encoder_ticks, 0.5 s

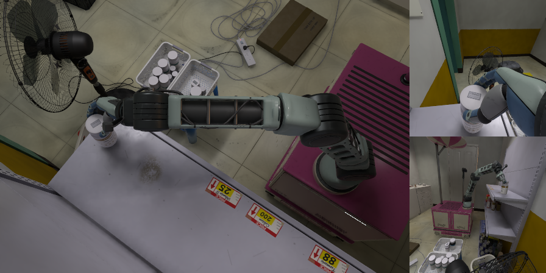R joints 57 26 5 53 -24 53 81, 709 -737 1205, 58 -27 -77, -42 -91 0, 48, tips 13 11 105, 20 71 105, 5 71 105, -8 35 47, -18 35 42. Camera 788 -322 2000, -24 -20 -95, -56 83 -3
2695,2340,2109,2653,1777,2657,2974,48,13,11,105,20,71,105,5,71,105,-8,35,47,-18,35,42

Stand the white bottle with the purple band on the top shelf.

2694,2334,2104,2680,1774,2637,2982,33,15,34,100,19,57,104,5,59,103,-8,35,47,-18,35,42
